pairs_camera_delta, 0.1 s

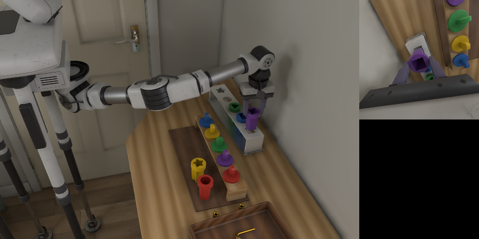R 274 -31 1242, 2 77 64, -99 10 -9, 50. Camera 943, -1 -77 -64

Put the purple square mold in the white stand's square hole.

position x=+1 y=+17 z=+11 grip=-6
